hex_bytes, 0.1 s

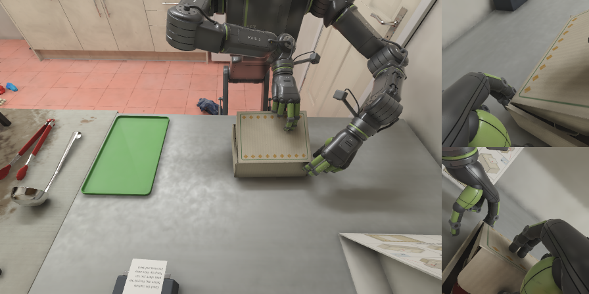R 206 460 481, 1 95 -31, 3 -31 -95, 53, tips 14 12 124, 24 80 126, 7 80 125, -10 40 62, -21 40 56. L 285 532 378, -28 94 19, 59 2 81, 55, tips 15 -12 125, 24 -82 125, 7 -81 125, -10 -40 66, -22 -39 59. Base. Camera 588, 0 77 63, 100 -1 0

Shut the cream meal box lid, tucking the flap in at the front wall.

7FC7DC83781A7FA80399B8017F080080080080080080080080080C7FC800800800800800800800800800763800800800800800800800800800800800800800800800800800800
